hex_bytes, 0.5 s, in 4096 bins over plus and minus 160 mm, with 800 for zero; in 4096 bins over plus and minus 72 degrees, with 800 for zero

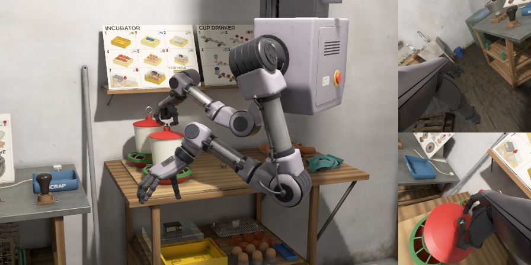R -131 402 1994, 0 100 0, -76 0 65, 21, tips 15 21 109, 23 69 110, 5 43 70, -11 41 62, -27 38 56. L -121 515 1461, -11 99 6, 95 8 30, 96, tips 15 12 123, 26 -105 124, 5 -106 125, -16 -106 122, -40 -102 103. Base. Camera 641, 0 21 98, 100 0 0

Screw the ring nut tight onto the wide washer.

8018006B7800800800C2B7FE81380080080080080080081A8037FE81D8067F881E800800800800800800000800800800800800800800800800800800800800800800800800800
